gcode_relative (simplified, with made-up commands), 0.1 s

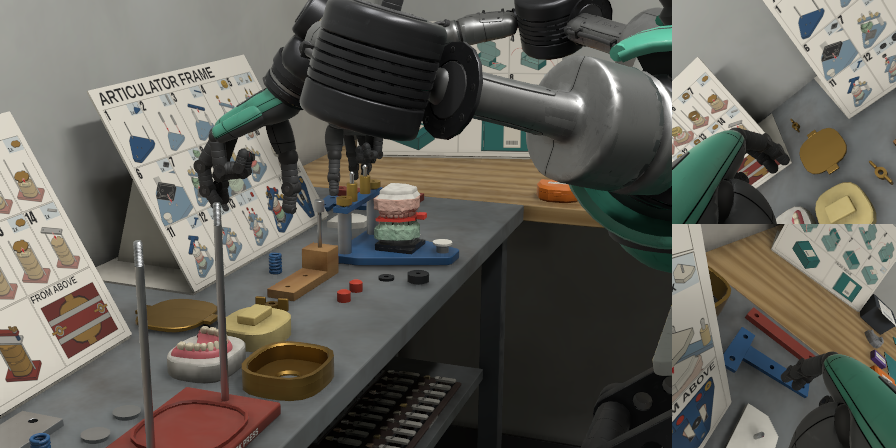R 619 -403 73, 0 -1 -100, -1 -100 1, 93, tips 16 -7 124, 24 101 126, 6 101 125, -10 40 66, -22 39 59. L 524 114 174, 0 0 -100, -100 1 0, 73, tips 15 -3 125, 24 -91 126, 6 -91 125, -10 -40 66, -22 -39 60. Base. Camera -30 1198 479, 37 -89 -27, -92 -38 -1

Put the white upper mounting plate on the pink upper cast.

T1 G91 G1 X0.3 Y1.4 Z-9.5 A0.5 B0.3 C0.0 S83.3
T2 G91 G1 X0.0 Y0.0 Z0.0 A0.0 B0.0 C0.0 S73.4
